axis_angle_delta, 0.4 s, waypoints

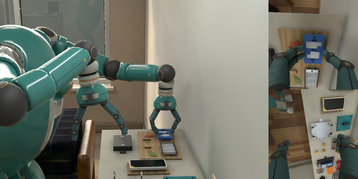R 319 -297 986, 16 -4 -99, 99 -1 16, 126, tips 0 -75 146, 12 74 147, -12 74 147. L 550 84 839, 0 0 -100, 100 2 0, 47, tips 0 33 145, 12 -31 146, -12 -31 146. Camera 405 -1263 1391, 2 96 -27, 100 -1 1

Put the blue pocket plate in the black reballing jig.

right position: 0.0 0.0 0.0; index: 0.0 0.0 0.0; middle: 0.0 0.0 0.0
left position: 0.0 0.0 -0.3; gripper: 2.1; thumb: 0.0 -1.4 -0.2; index: 0.0 1.2 -0.2; middle: 0.0 1.2 -0.2
